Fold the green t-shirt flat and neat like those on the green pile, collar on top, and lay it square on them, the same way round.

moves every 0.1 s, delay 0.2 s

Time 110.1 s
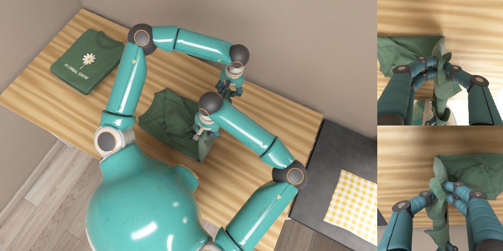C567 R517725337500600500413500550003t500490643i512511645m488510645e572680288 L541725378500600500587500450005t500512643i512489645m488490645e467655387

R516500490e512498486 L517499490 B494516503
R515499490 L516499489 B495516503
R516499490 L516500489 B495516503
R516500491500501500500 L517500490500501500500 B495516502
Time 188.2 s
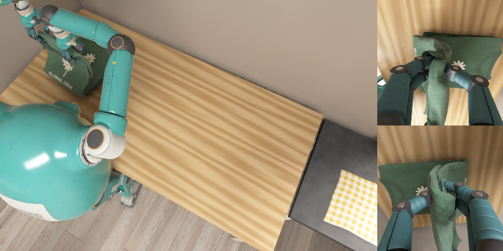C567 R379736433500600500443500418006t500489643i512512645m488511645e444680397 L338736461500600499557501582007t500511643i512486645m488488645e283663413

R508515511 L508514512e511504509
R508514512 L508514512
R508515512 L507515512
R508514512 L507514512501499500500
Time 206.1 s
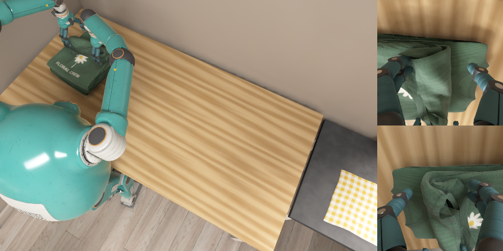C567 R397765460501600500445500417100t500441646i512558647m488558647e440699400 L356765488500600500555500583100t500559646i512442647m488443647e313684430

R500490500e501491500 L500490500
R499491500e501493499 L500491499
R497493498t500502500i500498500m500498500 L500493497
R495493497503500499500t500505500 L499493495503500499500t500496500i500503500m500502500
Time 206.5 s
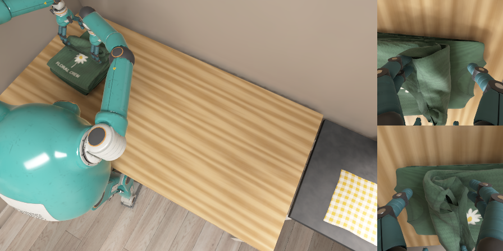C567 R397761460500600500445500417100t500441646i512558647m488558647e440696400 L355761488500600500555500583099t500559646i512442647m488443647e313682430

R493496495505500498500t500503500m500497500 L498496492505500497500t500497500e484486495
R491497495505500497500t500503500i500498500 L497497490505500496500t500495500i500503500m500503500
R491497494505500496500t500509501i500493501m500493501 L498497489505500496500t500489501i500508501m500509501
R490499493505500496500t500499500i500499500m500499500 L498499489505500497500t500501500i500501500m500501500
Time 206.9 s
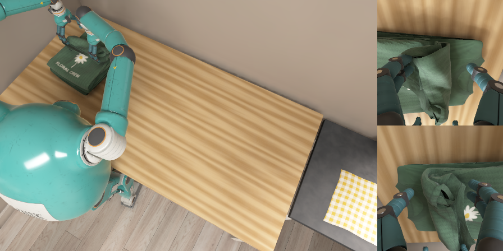C567 R395758459503600505445505417094t500444646i512556647m488556647e441693399 L355758486503600505555495583095t500556646i512445647m488444647e307677427

R490498494505500497500t500507500i500494500m500493500 L498498489505500497500t500494500i500507500m500506500
R490497494506500497500t500498499i500499499m500498499 L498498489505500497500t500503499i500501499m500501499
R490498493506500497500t500502500i500498500m500497500 L498498488505500496500t500498500i500503500m500503500
R491498494505500497500t500512500i500490500m500490500 L498498488505500496500t500489500i500510500m500510500
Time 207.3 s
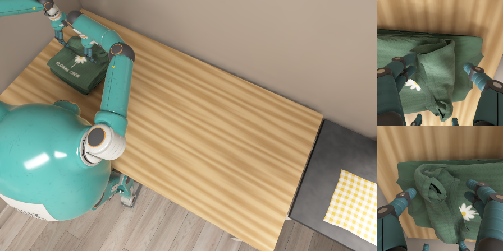C567 R391757457508599512445515418085t500449646i512551647m488551647e441691399 L354757481508599512555485582084t500551646i512450647m488449647e299673424

R490498494505500496500t500503500i500496500m500497500 L498498488505500496500t500498500i500501500m500501500
R490498494505500496500t500499500i500499500 L498498489505500497500t500495500i500505500m500504500
R490498494505500497500t500502500i500497500m500496500 L498498489505500497500t500502500i500499500m500500499
R490498493505500497500t500499500i500499500m500499500 L498498489505500496500i500502500m500502500
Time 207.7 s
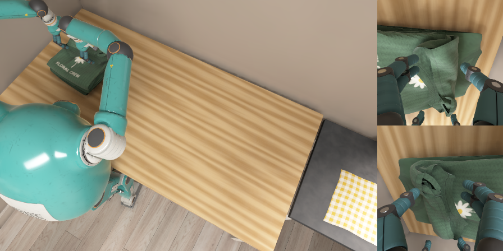C567 R387757454514597520446524419073t500455646i512545647m488545647e439689399 L353757476513597520554476581074t500546646i512455647m488455647e291670420

R490498493505500496500t500502500i500497500m500497500 L498498488505500496500t500495499i500507499m500507499
R490498493505500496500t500510499i500491499m500491499 L498498488505500497500t500500499i500501500m500501500
R491498494505500497500t500501500i500499500m500498500 L498498489505500497500t500493499i500505500m500506500e490494492
R495499497t500508499i500493500m500494500e494494499 L499499493t500501500i500498500m500498500
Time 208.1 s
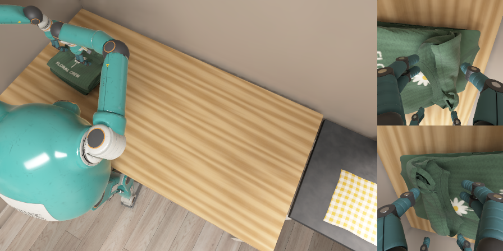C567 R383756451519594528448533421072t500454646i512544647m488543647e435687399 L353756471518594528552467579069t500544646i512459646m488458646e285668417

R498500499501500499500t500496500i500503500m500504500 L500500498501501499500
Rm500504500 Lt500502500
R500501500500500500500 L500502500
hold
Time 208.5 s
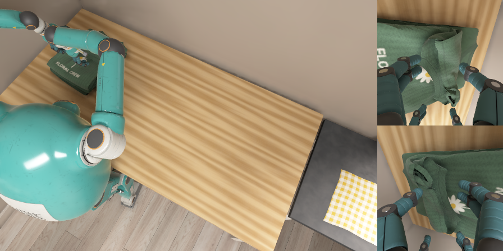C567 R381755450521593531449538423063t500459646i512540647m488539646e433685399 L352755469521593531552462577069t500544645i512458647m488458646e284667415

R501500500
R501504501501500500500 L499503498501500499500
R501507501502500499500 L498507497502500499500
R500509501503500498500 L497509496503499498500
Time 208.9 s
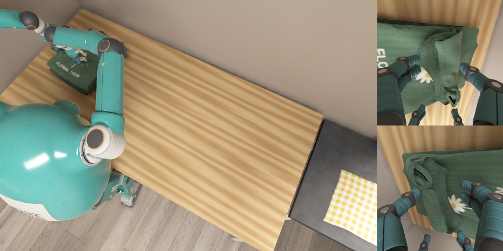C567 R381755450521593531449538423069t500456646i512543647m488543646e434685399 L352755469521593531552462577070t500544645i512458646m488457646e283667415

R500509501503500498500 L498509496503500498500
R501509502503500498500 L498509496503500498500
R501509502503500498500 L498508496503500498500
R502509503503500498500 L499508497503500498500
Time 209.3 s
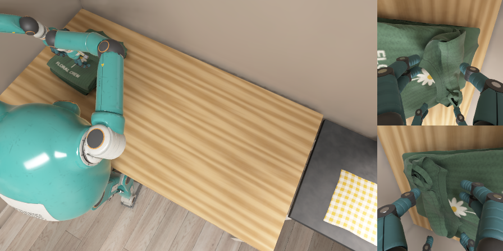C567 R381759451523591535450542425070t500456646i512543647m488543646e432687399 L351759467524591535550458575070t500544645i512458646m488457646e281668415

R503508504503500498500 L500507499503500498500
R505506507 L502506503
R506505509 L504505506
R507504510 L506503509
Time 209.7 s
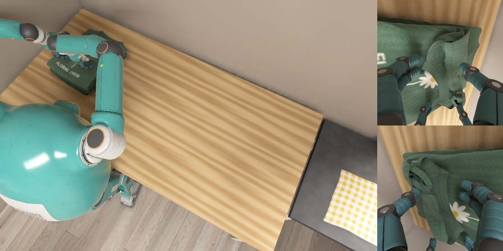C567 R382763453526588539451547427070t500456646i512543647m488543646e432689399 L351762467526588539549453573070t500544645i512458646m488457646e280671415

R507502510 L507501510
R507501510 L507500510
R506500510 L506500509
R506500509 L506500509
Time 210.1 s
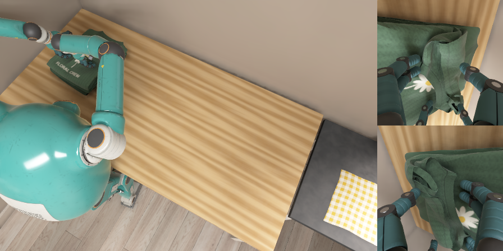C567 R385764457526588539451547427070t500456646i512543647m488543646e433690399 L354763470526588539549453573070t500544645i512458646m488457646e283671417

R506500509 L506500509
R506500509 L506500509e511498505
R506500509 L506499509e509498504
R506500509 L506499510e508500504
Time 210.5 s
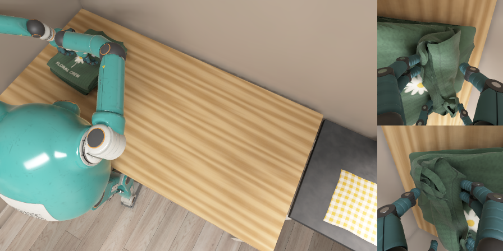C567 R388764461526588539451547427070t500456646i512543647m488543646e433691400 L357763474526588539549453573070t500544645i512458646m488457646e287671419

R505500508 L506499509
R503501505 L503500505
hold
L500500500
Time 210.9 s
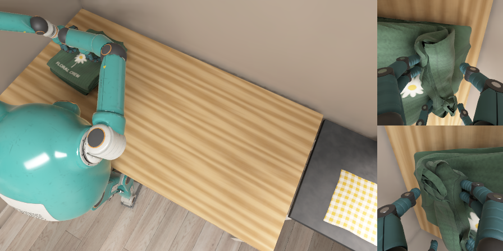C567 R390764464526588539451547427070t500456646i512543647m488543646e433692400 L359763478526588539549453574070t500544645i512457646m488457646e290672421

hold
hold
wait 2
R502499503 L502500504
R504499506 L505500508
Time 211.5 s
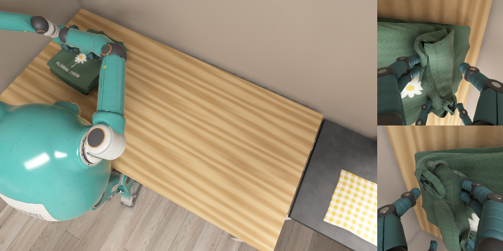C567 R390764465526588539451547427070t500456646i512543647m488543646e433692400 L359763478526588539549453573070t500544645i512457646m488457646e290672421

R505499507500500499500 L506499509501500500500
R505499507501500499500 L506499509
R505498507 L506498510
R505499507 L506499509501500499500
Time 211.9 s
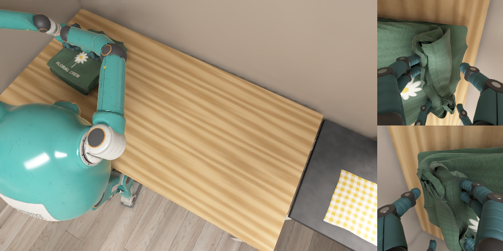C567 R392764467527588540451548427070t500456646i512543647m488543646e433693400 L361763482526588540549452573070t500544645i512457646m488457646e293673422

R505499507 L506499509
R504499507501500500500 L506499509
R504498507501500499500 L506499509
R505499507 L505499509
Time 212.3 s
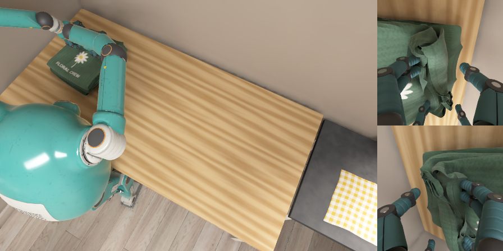C567 R394763470527588540451548427070t500456646i512543647m488543646e434693400 L364762486527587540549451573070t500544645i512457646m488457646e296674424

R505499507 L505499509501500499500
R505499507501500500500 L506499509
R505499507 L506499509501500500500
R505499507 L505499509
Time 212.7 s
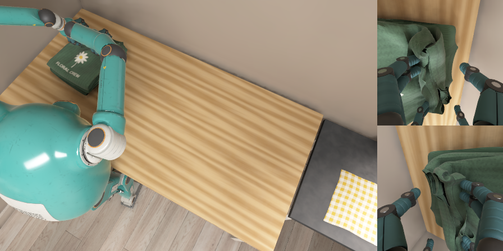C567 R396763473527587541452549428070t500456646i512543647m488543646e433694400 L367762489528587541548451572070t500544645i512457646m488457646e298675425

L504500505
R500500501 L501500502
hold
hold
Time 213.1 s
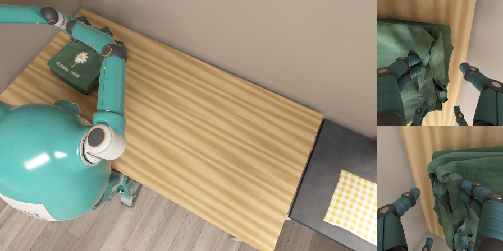C567 R398763475528587541452550428070t500456646i512543647m488543646e433694400 L368762492528587541548450572070t500544645i512457646m488457646e300676426

hold
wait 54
R502500503501500499500t500501500i500499500m500499500 L503500503501500499500t500499500i500501500m500501500
R504500507t500500499 L505500507
R505500508501500499500t500504500i500497500m500497500e496499500 L506500509501500499500t500495500i500503500m500504500
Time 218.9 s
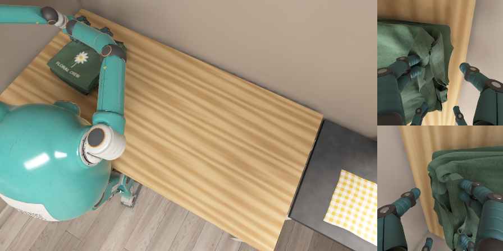C567 R398762476528586542452550428070t500456646i512543647m488543646e433694400 L369762492528586542548450572070t500544645i512457646m488457646e300677426

R505500507t500503500i500498500 L506500509t500498500i500502500m500502500
R505500507501500499500t500504500i500497500m500496500 L505500508502500499500t500496500i500503500m500503500
R505501507502500499500t500502500m500498500 L505500508t500499500i500501500m500501500
R505500508t500503500i500497500m500497500 L505501508t500496500i500503500m500503500
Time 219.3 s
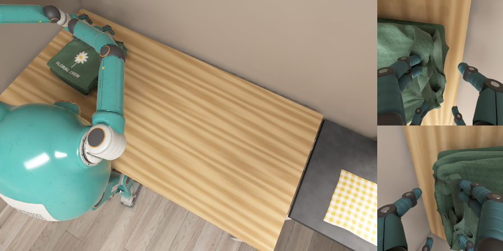C567 R400763479529586543452552429064t500459646i512540647m488540646e431695400 L371762496529585543547448571064t500541645i512460646m488460646e303678427

R505500508501500499500t500501500i500499500m500499500 L506501508501500499500t500499500i500501500m500500501
R505501507501500499500i500499500 L506500509t500496500i500503500m500503500
R505501507t500501500 L505500509502500499500t500499500i500501500m500501500
R505500507502500499500i500499500m500499500 L506501508t500501500i500501500m500502500
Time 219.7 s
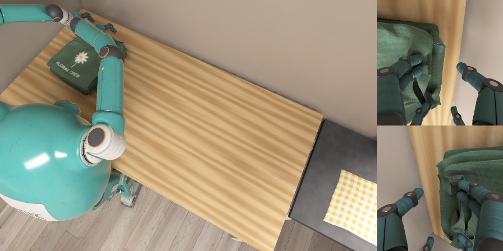C567 R402763482530584545453554430060t500461646i512539647m488538647e430696400 L373762500530584545546446570060t500538645i512461646m488461647e306680428

R504501507 L506502508502500499500t500499500
R505501508502500499500t500504500i500497500m500497500 L505502509t500500501i500501500m500501500
R505501508502500498500t500502500 L505501509502500499500t500499500i500501500
R505501508502500498500t500504500i500497500m500497500 L506501508502500499500t500496500i500503500m500503500
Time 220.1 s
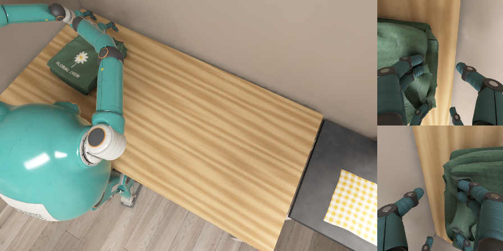C567 R405763486531583546454556431058t500462646i512538647m488537647e429698400 L376763504531583546546444569058t500537645i512462646m488463647e308683429

R505501507502500499500t500501500 L506501508502500499500t500499500m500502500
R505501507502499499500m500499500 L505502509502500499500t500497500m500503500
R505501508502499499500t500501500 L505502509t500499500i500502500e508504501
R505501508502500498500t500501500i500499500m500499500 L505501509501500499500t500499500e509503501
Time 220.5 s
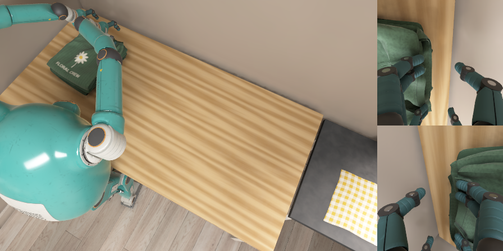C567 R407763489533581549455559433053t500465646i512535647m488535647e428699400 L379763507532581549545441567054t500535646i512465647m488465647e311685430

R505501507503500498500m500499500 L506500508502500499500i500501500e507504501
R505500507t500504500i500497500m500497500 L506501508502500499500i500502500m500501500e506506501
R505499508502500499500t500501500i500498500m500499500 L506500508502500499500
R504495507502500499500m500499500 L505496508501500499500i500501500
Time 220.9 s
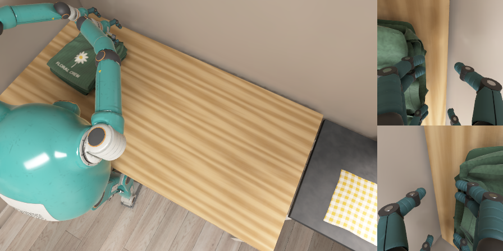C567 R409764492534578552457562435051t500466646i512534647m488534647e426701399 L381764511534580550544439566051t500534646i512466647m488466647e314687431

R503493505502500499500t500498500 L503493506
R501488503501500500500 L501489503
R499487500499500501500t500499500 L500487499499500501500
R498487497497500501500 L498486497
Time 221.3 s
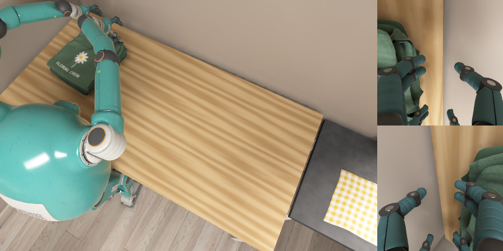C567 R410761495535577553457564436050t500466646i512533647m488533647e425701399 L382761513534579551544439566051t500534646i512467647m488466647e316688431

R497487495497500501500 L497487495498500501500
R497486495498500502500 L496486494
R497486494498500502500 L497485494499500501500
R497486494497501502500 L496486494498500501500
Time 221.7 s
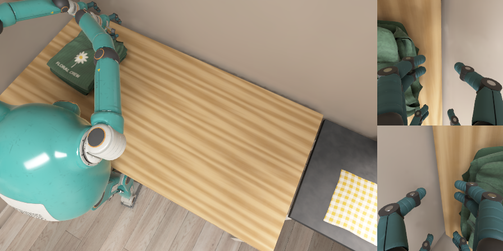C567 R409755493534579551456561434050t500466646i512533647m488533647e427696399 L381755512533580549545441567051t500534646i512467647m488467647e314684430

R496487495 L497487495498500501500
R498492497499500501500 L497493497
hold
R500500500499500500500 L500500500
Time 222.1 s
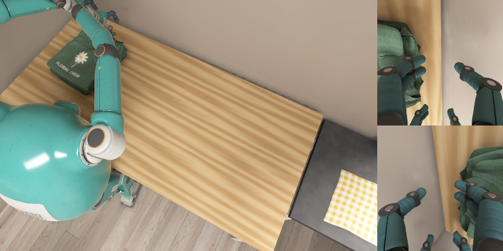C567 R408750491532582548455558432050t500466646i512533647m488533647e428693399 L380750509532582548545443568051t500534646i512467647m488467647e312680429

hold
hold
R500496498499500501500t500498500i500502500m500501500 L498496498499500501500t500501500i500499500m500499500
R499492495497500502500t500496500i500503500m500503500 L497492496497500502500t500503500i500497500m500497500
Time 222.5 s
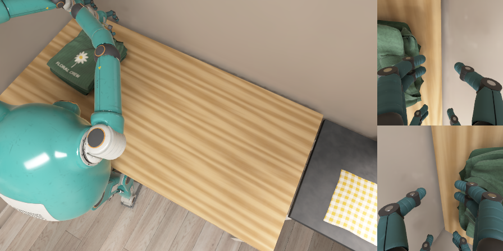C567 R408750491532582547455557432050t500466646i512533647m488533647e427693399 L380750509532582548545443568051t500534646i512467647m488467647e312680429

R498489492496500503500t500497500 L496489494496500502500
R497489490496500503500t500497500i500504500m500504500 L495490492495500503500t500504500i500496500m500496500
R497488489495500503500t500497500i500504500m500504500 L494489491495500503500t500504500i500496500m500496500
R497488488494500503500t500496500i500504500m500504500e504487499 L493487491495500503500t500504500i500496500
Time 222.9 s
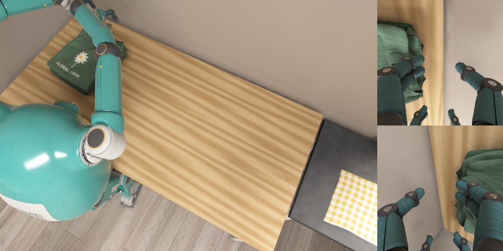C567 R407746487529585543453552429056t500463646i512536647m488536647e430690399 L378746507529585543547448571056t500537646i512464647m488464647e311678428

R496488487494500504500t500495500i500505500m500505500 L492487490494500504500t500505500i500495500m500496500
R496487485494500504500 L491487488493500504500m500496500
R495487483493500504500t500495500i500505500m500505500 L490487487493500505500t500505500i500495500m500494500
R495487482493500505500 L489488486493500505500m500496500
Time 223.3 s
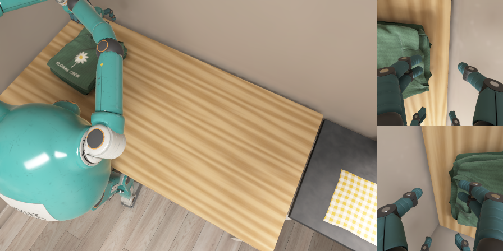C567 R405740481524590536450543425066t500458646i512541647m488541647e433685399 L374740502524590536550457575066t500542646i512459647m488460647e310674427

R495489481493500505500t500494500i500506500m500506500 L489488486493500505500t500506500i500494500m500494500
R496489481493501505500t500496500i500504500m500504500 L488489485493500504500t500504500i500496500m500496500
R495490480492501505500t500493500i500507500m500507500 L487490484493500504500t500506500i500493500m500493500
R495491479492500505500t500496500i500504500m500504500 L487491484492500505500i500496500m500496500
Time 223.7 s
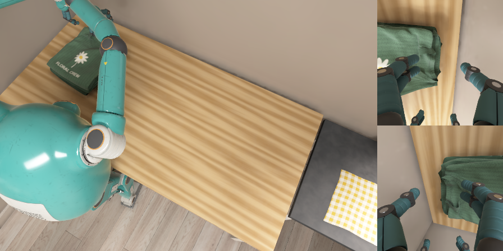C567 R403735473517595527447532421076t500453646i512546647m488546647e437681398 L369735496518595526553468579077t500548646i512454647m488454647e308670426

R494492479493500504500t500493500i500507500m500507500 L487492485492500505500t500507500i500493500m500493500
R496493480493500504500t500497500i500503500m500503500 L487493485493500505500t500503500i500497500m500497500
R495494480493500505500t500494500i500507500m500507500 L487494485493500505500t500506500i500493500m500494500e498492496
R495496481493500505500t500498500i500503500m500503500 L488495485493500504500t500502500i500497500m500498500
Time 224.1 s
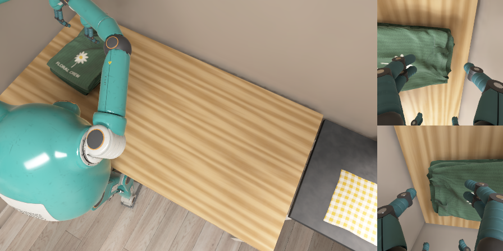C567 R400732464511598516446520418089t500446646i512552647m488552647e442679397 L363732489511598516555481582089t500554646i512448647m488448647e306668424

R495497482494500504500t500494500i500506500m500506500e507496498 L489496487494500504500t500506500i500494500m500494500
R496498483494500503500t500497500i500502500m500502500e507496498 L489497487494500504500t500502500i500498500m500497500
R497497484495500503500t500494500i500506500m500506500 L490497488495500503500t500506500i500494500m500494500
R497499485495500503500t500497500i500503500m500503500 L490499489495500503500t500503500i500497500m500497500
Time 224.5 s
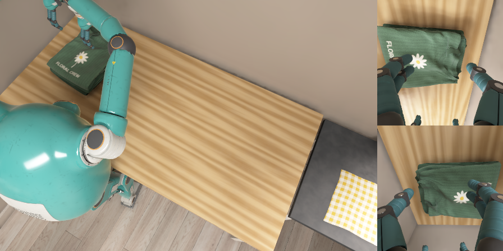C567 R398730456505600507445509417099t500441646i512557647m488557647e445677396 L358730483505600507555492583099t500558646i512443647m488443647e305665423

R497497488496500503500t500495500i500505500m500505500 L492497491496500503500t500505500i500495500m500495500
R498499490496500502500 L493499492496500502500
R499500494
R499500498499500501500 L499500499
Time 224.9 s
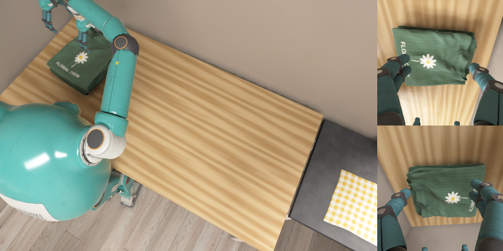C567 R397729450501600501445501417108t500436646i512562647m488562647e448677396 L354729478501600501556499583108t500563646i512438647m488438647e303664422

L500500500500500501500
hold
Rt500502500i500499500m500499500 Lt500499500i500499500m500499500
R501502504501500499500t500505500 L502501503501500499500t500495500i500502500m500502500
